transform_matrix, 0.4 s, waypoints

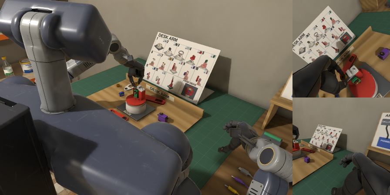R 382 -328 151, 29 53 -80, 94 -3 33, 68, tips 15 5 124, 24 89 125, 6 88 125, -10 40 66, -22 39 59. L 586 117 146, -1 1 -100, -88 48 2, 5, tips 16 -33 124, 15 -62 124, 6 -44 67, -10 -41 60, -21 -41 54. Base. Camera -221 -310 657, 76 35 -55, 43 -90 3
right matrix: -0.151 0.944 0.292 0.382 0.848 -0.029 0.530 -0.328 0.508 0.328 -0.796 0.151; gripper: 0.068; thumb: 0.015 0.005 0.124; index: 0.024 0.089 0.125; middle: 0.006 0.088 0.125; ring: -0.010 0.040 0.066; little: -0.022 0.039 0.059
left matrix: -0.475 -0.880 -0.013 0.586 -0.880 0.475 0.014 0.117 -0.006 0.018 -1.000 0.146; gripper: 0.005; thumb: 0.016 -0.033 0.124; index: 0.015 -0.062 0.124; middle: 0.006 -0.044 0.067; ring: -0.010 -0.041 0.060; little: -0.021 -0.041 0.054
base: 0.000 0.000 0.000

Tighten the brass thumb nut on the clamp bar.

right matrix: -0.150 0.944 0.292 0.382 0.847 -0.029 0.531 -0.329 0.510 0.327 -0.796 0.150; thumb: 0.015 0.006 0.124; little: -0.021 0.039 0.059
left matrix: -0.777 -0.629 -0.002 0.587 -0.629 0.777 0.005 0.115 -0.002 0.005 -1.000 0.146; gripper: 0.000; thumb: 0.016 -0.047 0.119; index: 0.017 -0.049 0.120; middle: 0.006 -0.044 0.064; ring: -0.010 -0.042 0.056; little: -0.022 -0.042 0.052
